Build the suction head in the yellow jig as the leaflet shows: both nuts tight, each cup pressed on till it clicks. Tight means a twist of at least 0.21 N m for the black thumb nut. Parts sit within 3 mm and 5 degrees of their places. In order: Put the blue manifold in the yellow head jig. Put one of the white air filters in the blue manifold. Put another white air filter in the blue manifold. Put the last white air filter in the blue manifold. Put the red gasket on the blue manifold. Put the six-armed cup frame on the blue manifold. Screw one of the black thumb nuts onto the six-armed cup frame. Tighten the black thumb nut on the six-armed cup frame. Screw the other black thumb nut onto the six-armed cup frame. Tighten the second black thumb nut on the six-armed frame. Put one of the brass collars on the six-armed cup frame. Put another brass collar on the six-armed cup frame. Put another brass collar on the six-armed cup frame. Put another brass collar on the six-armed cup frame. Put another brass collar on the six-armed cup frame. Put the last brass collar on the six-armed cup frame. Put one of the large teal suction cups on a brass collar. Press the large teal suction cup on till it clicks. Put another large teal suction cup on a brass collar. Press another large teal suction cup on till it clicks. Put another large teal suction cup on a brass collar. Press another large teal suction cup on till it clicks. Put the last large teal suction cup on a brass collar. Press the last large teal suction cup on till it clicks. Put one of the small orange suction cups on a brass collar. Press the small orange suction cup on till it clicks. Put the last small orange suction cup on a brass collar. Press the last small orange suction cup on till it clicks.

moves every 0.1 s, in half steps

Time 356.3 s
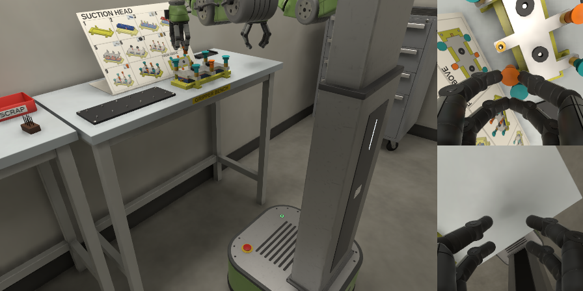C530 R538572597500600500598500518040t519472647i518528647m482528646r482472647e579530535 L461564556500600499538499407016t518516646i518483646m482494643r482505642e498522492

L534530541t500482492
L517532520i500526488
L505522504m500514493r500487493
L501508498t500482492i500525488
hold
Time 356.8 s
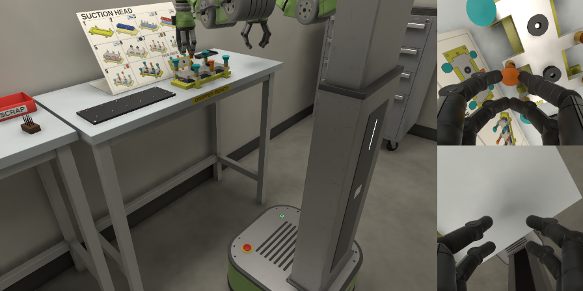C530 R538572597500600500598500518040t519472647i518528647m482528646r482472647e580530535 L466570562500600500538500407017t518516646i518483646m482494643r482505642e499525495

hold
hold
L499498496
L497500495
L497504495
L499508496
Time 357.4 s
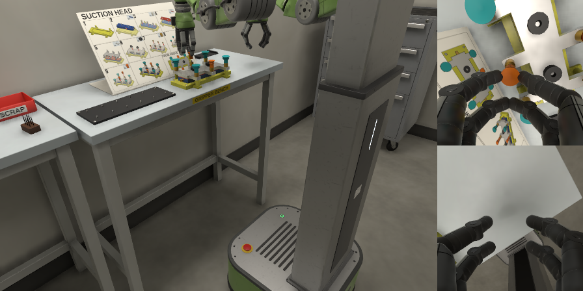C530 R538572597500600500598500518040t519472647i518528647m482528646r482472647e580530535 L465570562500600500538500407017t518516646i518483646m482494643r482505642e499525495

L501510498t500483493i500524489m500513493r500488494
L501510498
L501510498
L501510496
hold
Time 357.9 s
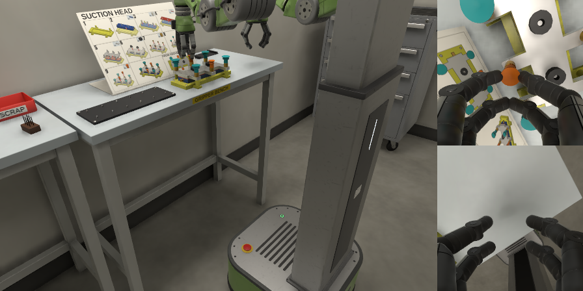C530 R538572597500600500598500518040t519472647i518528647m482528646r482472647e580530535 L465573562500600500538500407017t518516647i518483646m482494643r482505642e499527494

Lm500512493r500489494
Li500523490m500512494
hold
Lt500487495i500518493m500509496r500492496
Lt500496499i500506498m500503499r500497499
Lt500501500i500499500m500499500r500501500
Lt500501500i500499500m500499500r500501500
Lt500502500i500499500m500498500r500502500
Lt500502500i500499500m500498500r500502500
